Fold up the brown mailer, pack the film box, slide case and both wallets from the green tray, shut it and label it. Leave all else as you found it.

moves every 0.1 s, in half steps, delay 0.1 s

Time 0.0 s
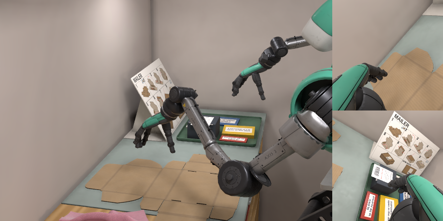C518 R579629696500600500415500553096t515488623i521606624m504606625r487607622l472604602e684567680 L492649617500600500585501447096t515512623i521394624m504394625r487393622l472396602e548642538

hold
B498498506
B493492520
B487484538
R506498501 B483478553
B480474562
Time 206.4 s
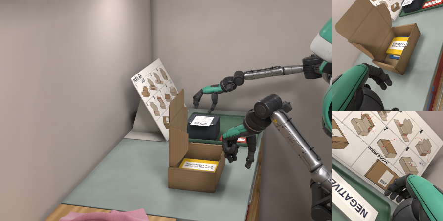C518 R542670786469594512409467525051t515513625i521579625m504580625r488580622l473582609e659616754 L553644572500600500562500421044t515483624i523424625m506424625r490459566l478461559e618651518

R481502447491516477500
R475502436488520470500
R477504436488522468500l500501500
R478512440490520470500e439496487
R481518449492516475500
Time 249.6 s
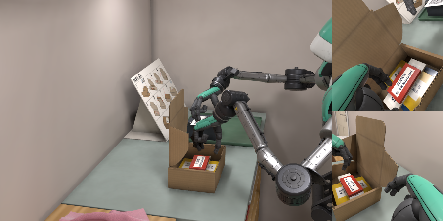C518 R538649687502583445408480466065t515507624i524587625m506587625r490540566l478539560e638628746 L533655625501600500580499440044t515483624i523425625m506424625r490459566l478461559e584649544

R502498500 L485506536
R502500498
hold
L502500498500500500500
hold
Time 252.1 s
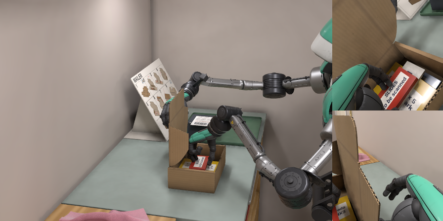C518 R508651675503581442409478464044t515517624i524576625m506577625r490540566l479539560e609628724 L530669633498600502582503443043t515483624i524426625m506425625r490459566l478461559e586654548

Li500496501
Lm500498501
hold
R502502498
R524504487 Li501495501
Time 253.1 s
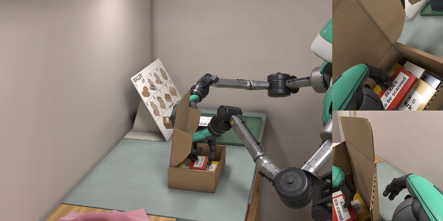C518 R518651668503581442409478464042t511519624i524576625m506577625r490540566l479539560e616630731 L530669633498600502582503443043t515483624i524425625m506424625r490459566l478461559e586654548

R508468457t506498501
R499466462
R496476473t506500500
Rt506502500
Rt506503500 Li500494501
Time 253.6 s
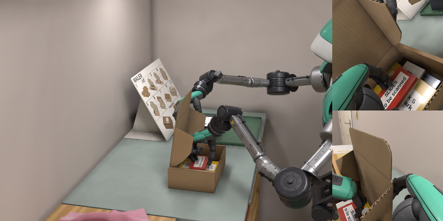C518 R520645660503581442409478465048t514514625i524577626m506577625r490540566l479539560e615628731 L530669633498600502582503443043t515483624i524425625m506424625r490459566l478461559e586654548

R498498498t505504500
Rt502506499i500497499m500498499r500500499l500500499
Rt500509498i500496499m500496499r500500497l500500498 L500518498i500494501
Rt500508499i500495500l501500497 Lm500499501
Ri500495500r500500497
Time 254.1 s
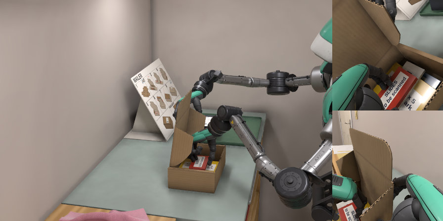C518 R520645660503581442409479465043t514517624i523577625m506574624r490540564l479539558e615628731 L530669633498600502582503442044t515483624i524424626m506424625r490459566l478461559e586654548

Rm500498500r500500497l500501498
Rt502506499i500495499l500501498
R494500497496504499500i500494499r500501498 Li501494500
R492500497491512495500t502507499m500499500r500501500 Lm501500500
R491502495485520492500l500500501
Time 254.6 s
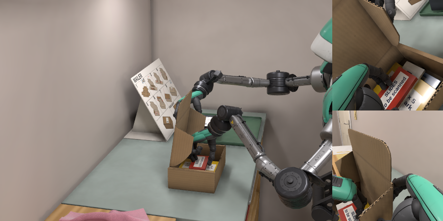C518 R520645660503580440408479467040t514518624i523575625m506571624r490541561l479540555e615628731 L530669633498600502582503442044t515483624i524424625m506424625r490459566l478461559e586654548

R489502494481524491500r499500501
R489504492479524491500t501506500i500496500m500499500 Li500495501m500500501
R489504492481524491500t501506500r500500501e509500507
R489504492481524491500t501506500i501497500m500498500 Li500496501m499500501
R489504494481524491500i500497499m500498500
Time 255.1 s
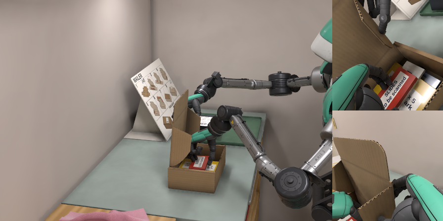C518 R518645658496570429402483489033t514522624i523571625m506570624r490541562l478540556e618629733 L530669633498600502582503442044t515483624i524423625m507424625r490459566l478461559e586654548

R489506492481524489500t502505499i500496499m500498500
R487506492481524489500t502505499m500498500
R487506492481524489500m500498500 Li500497500
R489504494481524491500
R489504494481524491500t502503500m500499500
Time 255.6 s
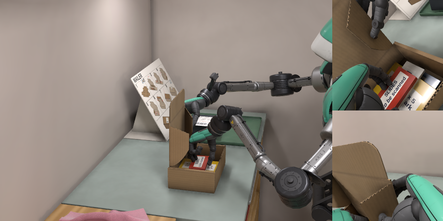C518 R516645656486558420401491511025t514527623i523567624m506567624r490541562l479540556e619630734 L530669633498600502582503442044t515483624i524423625m506424625r490459566l478461559e586654548

R487504494481524489500t502503500i500499500m500499500 Lm500500501
R489504494485520492500 Li500498501
R490502497t502503500i500498500m500499500
Rm500499500
Rm500498500
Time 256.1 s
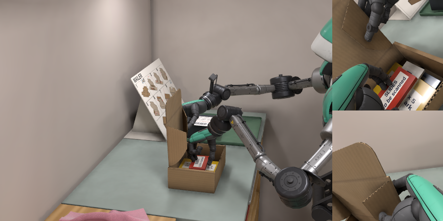C518 R514645655477550416403499526021t514529623i523565624m506565624r490541562l479540556e620633733 L530669633498600502582503442044t515483624i524423626m506425625r490459566l478461559e586654548

Rt501504500i500498501m500498500 Li500498500
Ri500498500 Li500499500
R500500502508492503500t501499500i500502500m500502500r500500501l500500501
R503500505515482506500t501491501i500508501m500509501r500500502l500500502 Lm500499501
R505498507519476509500t501487501i500511501m500512501e495476507 Li500499501m500498501
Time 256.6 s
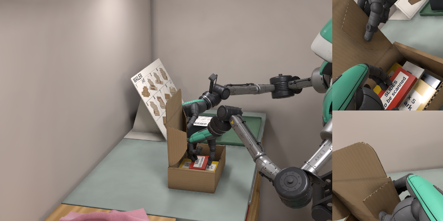C518 R514645655479552417403497523022t514529624i523566625m506565624r490541563l478540557e620632733 L530669633498600502582503442044t515483624i524423625m506425625r490459566l478461559e586654548

R503498507519476509500t501489500r500500502l500500502
R503500505517476508500t500492500r500500502
R503500505517476508500
R505498505519476511500l501499501 Li500500501
R505498507519478511500
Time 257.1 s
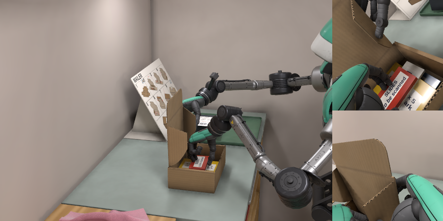C518 R516645657491564423401487501046t515515624i523576626m506576625r490541566l478540559e619629734 L530669633498600502582503442044t515483624i524423626m506425625r490459566l478461559e586654548

R505498505519478509500 Li500501500
R503498505519476509500t501502500
R505498505519476509500t501503500
R505498505517476508500i500498499m500499500
R505498505517478508500t500507499i500495499m500497499r500500499l500500498
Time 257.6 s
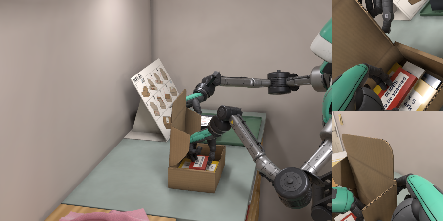C518 R519645659500575434404480478047t515515624i523578626m506576625r490541566l479539560e617628732 L530669633498600502582503443043t515483624i524424626m506425625r490459566l478461559e586654548

R507500505517480508500t500511499i500492499m500494499r500500497l500500497 Lm500498500
R510504514511486506500t500510499m500495499l501500497
R514506530t500505499r500500497l501501497
R521506562500500500500t500503500i500494500m500498500r500500497e536498531
R525502582t500492501i500502500m500506501r500500502l500500503e543496538 L502518498
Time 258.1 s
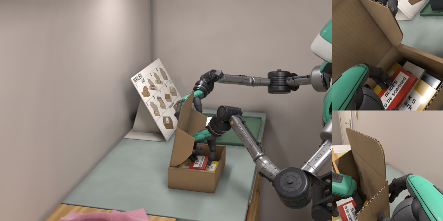C518 R521645663503581442409478465032t515525623i524574625m506570624r490541562l479540556e617627733 L529669633498600502582503442044t515483624i524424625m506424625r490459566l478461559e586654548

R518502561r500500502l500500503 Li499500500
R507502523 Lm500500501
Rr500500502l500500501
hold
Lm501500501
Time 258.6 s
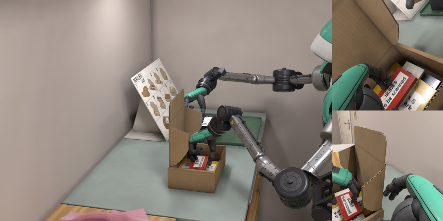C518 R525645673503581442409478465044t515518624i524576625m506576625r491540565l479539559e623627738 L530669633498600502582503442044t515483624i523424625m506424625r490459566l478461559e586654548

hold
R488500474
R475500432
R473498417 Lm500500501
R481498435
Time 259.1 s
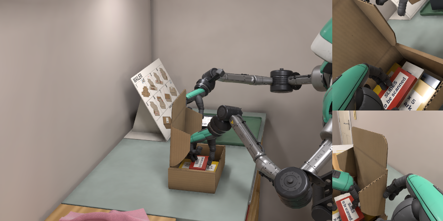C518 R522645666503581442409478465041t515517624i522570624m506576625r491540566l479539559e620627735 L529669633498600501582503443042t515483624i522426625m507425625r490459566l478461559e586654548

R491498462i502508501 Li502498501
R497498479i503510502 Li502497501
Ri503511502 Li502496501m501496501
Ri504512501 Li502495501m501495501
R499502494i503509500 Li502494501
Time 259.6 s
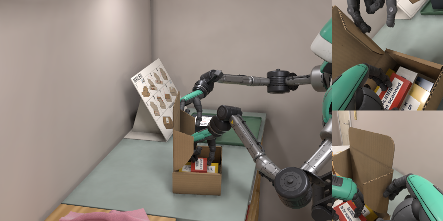C518 R520644660503581441409478466043t515517624i523575626m506576625r491540566l479539559e616626732 L529669633498600501582502443041t515482624i523427625m506427625r490459566l478461559e586654548

Rt500503500i502500500m500498500 Lm500495502
R494504497494506497500t500505500i500496500m500495500
R493504495487516492500t500505500i499495500 Li502494502m500495502
R491506495481522489500t500504500i499495500m500495500
R489506494481524489500t500504500i500495500m500495500e509500507 L502518502497502495500
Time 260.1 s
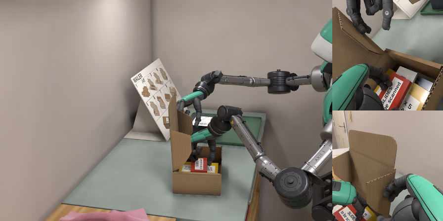C518 R520644659501577437406479473035t515522624i524572625m506572625r491540566l479539559e616627732 L530669632498600501582503443042t515482624i524426625m506425625r490459566l478461559e586654548

R489508494481524489500t500504500i500496500m500495500 Li501494501m500495501
R489506494481522491500t500504500i500496500m500495500
R489506494481522491500t500504500i500497501m500495500
R489506494483524490500t500504500i500497501m500495500 Li502493500
R489506494483524490500t500504500i500497501m500495500 Lm500497501
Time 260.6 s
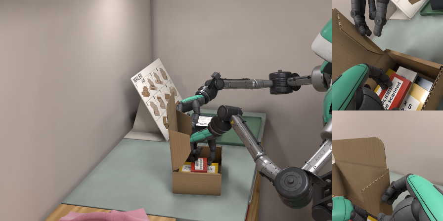C518 R517645657493566425401485496020t515528624i523561625m506564625r491540566l479539559e618628734 L530669633498600501582503443043t515482624i524426626m506423626r490459566l478461559e586654548

R489506492481522489500t500505500i501496500m500495500 Lm500498501
R489506492481522489500t499505500i501496500m500495500 Li501493501m500498501
R489504492481524489500t499505500i501497501m500495500
R489504492481524491500t500505500i500498501m500495500 Lm500498501
R489504492483522492500t500505500i500498501m500495500
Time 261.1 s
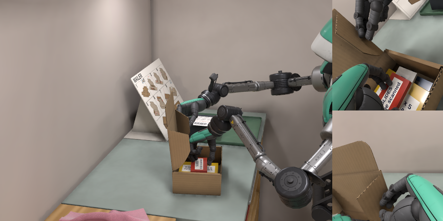C518 R515645655482555418402495518004t515535625i523552625m506556625r491540566l479539559e619629734 L530669633498600501582503442044t515482624i524424626m506423625r490459566l478461559e586654548

R491504495489516494500t500505500m500495500e499506496 Li500495500m501499501
Rt500505500m500497500
Rt500505499i500499500m500498499
Rt502517494i499494498m499493496r499500499l500500499 Lm501500501
Rt501511496i499497499m500495498r499500497l501500497
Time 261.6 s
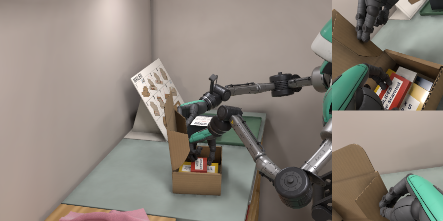C518 R514645654476550417404499527000t515541625i523548625m506550625r490540565l479539559e620630734 L530669633498600501582503442045t515483624i524423625m506423625r490459566l478461559e586654548

Rt501504499i500500499m500499500r500500497 Li500497501
Rr500500497l500500497 Li499497501
Rr500501497 Li499498501
Rt501505498i500499500l500501499 Lm500500501
hold
R499502506500496498500t501502499i500501501m500501500 Li500498500
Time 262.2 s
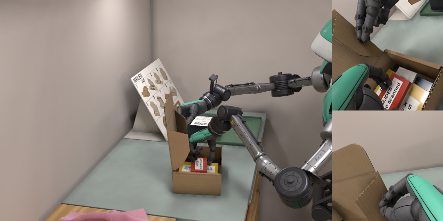C518 R514645654476550417404499527000t515541625i523549624m506550625r490541561l479540555e620630734 L530669633498600501582503442044t515483624i523423626m506424625r490459566l478461559e586654548

R507502521500488498500t500492501i502511502m501511501r500500502l500500502 Li500499500
R511500536500482500500t500480501i503522502m500521502r500501503
R514498542500480500500t500476500i501524501m500523500r500501503
R511498536500482500500t500483499i500519499m500517499r500500502l500500502
R503500523i498514498 Li501500501
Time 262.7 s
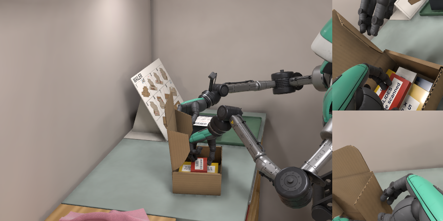C518 R516645660485550415401499517029t515524625i526567627m506569627r490542563l478540557e622628737 L530669633498600501582503442044t515483624i523423625m506424625r490459566l478461559e586654548

R496502516i499506499r500499501
R492502511i499502500r500499501l500499501
R492504511r500499501
R492504511i500499500r500499501
R494504511l501500501 Li500501500
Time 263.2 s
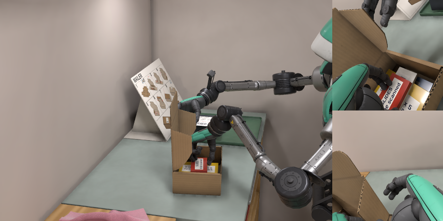C518 R516645664489550414401499513048t515516624i524579625m507578625r490541565l478539559e623629737 L530669633498600502582503442044t515483624i524423626m507424626r490459566l478461559e586654548

R495502509
R495502509
hold
R496502501
hold
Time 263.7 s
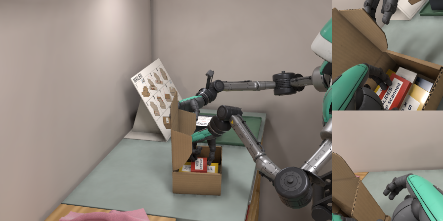C518 R516645667489550414401499513047t515516624i524578625m507578625r490540566l479539560e623630737 L529669633498600502582503442044t515483624i524424626m507425625r490459566l478461559e586654548

hold
R493500479
R488500460 Lm500498500
R488502454e476492486 Li501501499
R491502462
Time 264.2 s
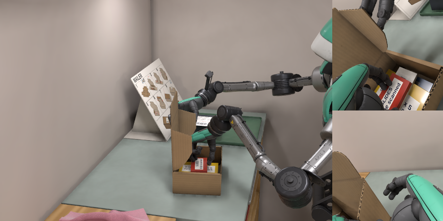C518 R514645660489550414401500513047t515515624i524578625m507578625r490540566l479539560e620629735 L530669633498600502582503442044t515483624i524423625m507424625r490459566l478461559e586654548

R493500465 L502518498i500502500
R495500467 Lm499498501
R495502479
Li500503501m499498502
R498500500
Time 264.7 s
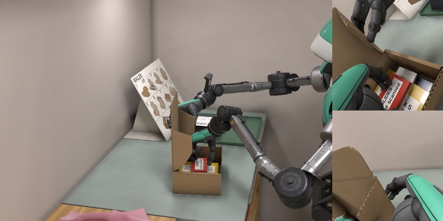C518 R513645654489550414401499512048t514515624i524578625m507578625r490540566l479539560e617629733 L530669633498600502582503442044t515483624i524423625m506424625r490459566l478461559e586654548

Rt501500501
Lm500498501
Rt501501500m500499500
R497502493t501506500i500495501m500495500
R496502485
R493502479t500505500i500495500m500495500 Li501503500m501498501
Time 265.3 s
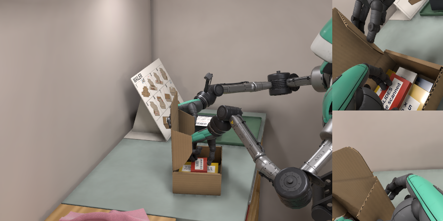C518 R513645654489550414401499513045t515516625i524577625m507576625r490540566l479539560e617629733 L529669633498600502582503442044t515483624i524424626m506424625r490459566l478461559e586654548

R491502480t500505500i500493500m500495500
R491502480t500500499i500493500m500495500
R492502483t501499500i500494500m500495500
R494502487i500493500m500495500
R494502489i500499500m500495500 Li499504499m500497501
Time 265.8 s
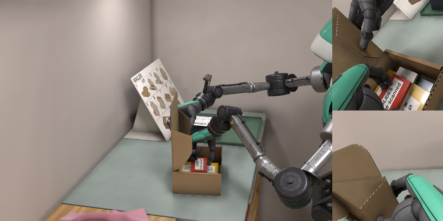C518 R512645649489550414401499512032t514521624i524567626m507568625r490540566l479539560e615629730 L529669633497600502582503442043t515483624i524424626m507425625r490459566l478461559e586654548

R494500489m500495500
R494500489m500494500
R493500493t501511498i499493498m499496498l500500499 Lm500497501
R495502493t503527493i498485496m499491495r500501498l500500497
R495500495t505539485i497480493m499486492r500500497
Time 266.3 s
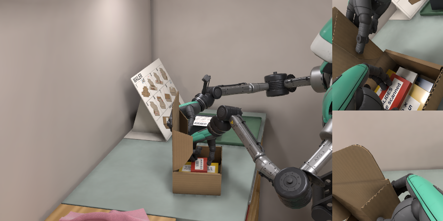C518 R511645647489550414401500513027t514521625i524564625m506561625r490540566l479539560e613629728 L529669633498600501582503442043t515483624i524424625m506425625r490459566l478461559e586654548

R494500497t504533486i498483493m499484492r500500497l501500497 Lm500496501
R496500499t501516494i498487495m499487495r500500497l501501498 Li499504500
Rt501512496i498488496m500489496r500500497l501501498 Lm500496502
R498500498i498489496r500500497l500500498
Rt501517493r500500497l500500498 Li500504501
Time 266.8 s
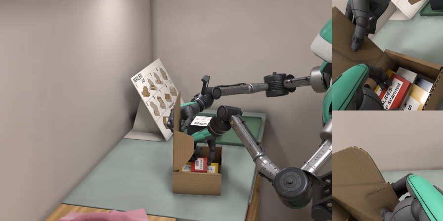C518 R510645647489550414401499513003t515536622i522554623m505555623r490540561l479540555e613629728 L529669633498600502582503442044t515483624i524424625m506424625r490459566l478461559e586654548

Rt502521491i498488495m499489494l500500498
Rt502525488i497487493m498488493r500501498l500501498
Rt502526488i497485493m498487493r500501498l500501498 Li500504500
Rt503529487i497481492m499483492
Rt503524490i498483493m502484492
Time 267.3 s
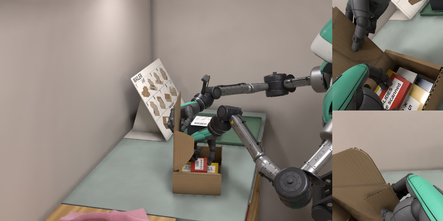C518 R510645647489550414401499513002t514536622i522553624m503554623r491541557l478541552e613629728 L529669633498600502582503442044t515483624i524424626m506424626r490459566l478461559e586654548

Rt501512496i499493497m502493497 Li500504499
Rt499501499i497502499m497501499r500500501l500500501
R499500496t498501499i496503500m496503500 Lm501496501
R500502498t499500499i499503499m498502499
R502502502t500499500i499502500m499502500
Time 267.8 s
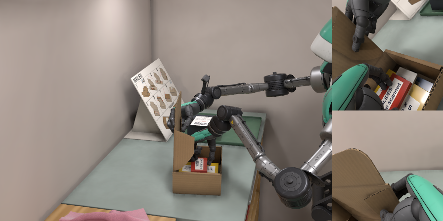C518 R510645647489550414401499513006t514534622i522555624m503556623r491541558l478541552e613629728 L529669633497600501582503442043t515483624i524425625m506424625r490459566l478461559e586654548

R503502505t500497500i499503500m499503500 Li499503500
R503502508t501490501i500513501m499513501r500500502l501499502 Lm500497501
R503502510t501482502i501522501m501521501r500500504l500499504
R502502514t501480502i502520501m502519501r500499503
R504502517t501483501i502509501m503509501l500500503
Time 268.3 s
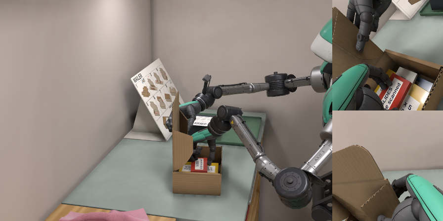C518 R511645648489550414401499513040t514519624i522574625m503574625r491541561l478540555e614629729 L530669633498600501582503442043t515483624i524425625m506424625r490459566l478461559e586654548

R505502523t501489500m503501501r499500502
R506502529t501495499i501498500m502499500r500500502l500500502e516496516 Li499502500m500498501
R506502541t501501500r500500502e520496519
R509500552t500507501r500500502e525500522
R509502564t500508501r500500502e529506522
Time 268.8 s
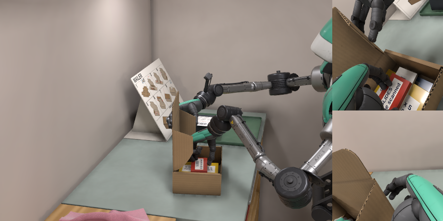C518 R513645656489550414401499513056t516507624i524578625m506578625r490540564l478540558e617628733 L530669633498600502582503442043t515483624i523425625m506424625r490459566l478461559e586654548

R506500572t499507500r500500502l501499501e529506522 Lm501498502
R504502557
Rt500502500 Li500501501
hold
hold
